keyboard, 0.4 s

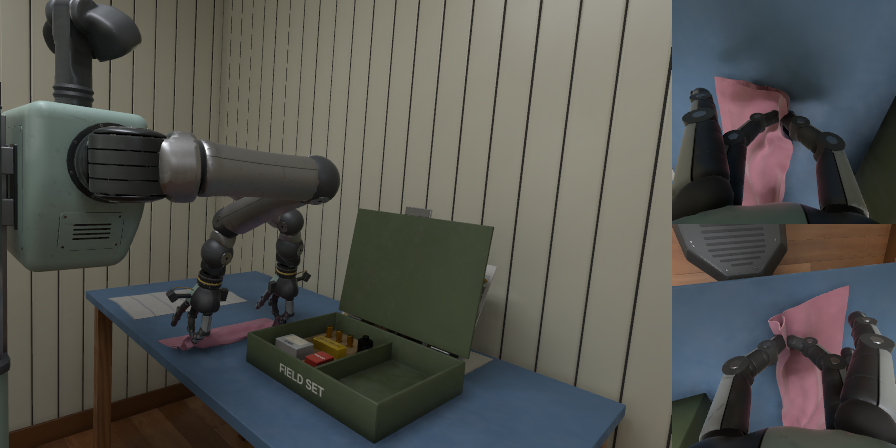R -329 426 1059, -24 96 11, -65 -24 72, 0, tips 0 -6 145, 23 78 145, 0 10 145, -23 78 145. L -135 424 1239, -9 97 24, 68 23 -70, 0, tips 0 5 145, 23 -86 142, 0 -11 146, -23 -87 141. Base. Camera 1266, 1 11 99, 100 -7 0

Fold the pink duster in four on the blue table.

R> d6 f16 s5 L> d6 f16 s5
